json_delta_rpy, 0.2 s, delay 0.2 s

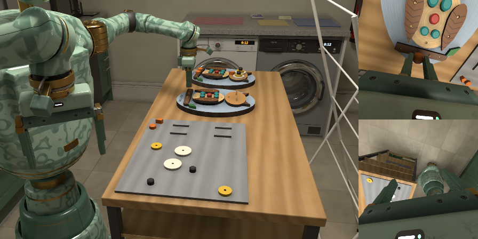R 481 -283 267, 1 0 -100, -65 -76 0, 110. L 290 549 88, 1 0 -100, 38 -92 0, 25. Base. Camera 912 -630 594, -44 77 -45, 87 49 -2

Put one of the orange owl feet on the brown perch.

{"left": {"position": {"x": 0.0, "y": 1.4, "z": -2.2}, "grip": 0.01}}
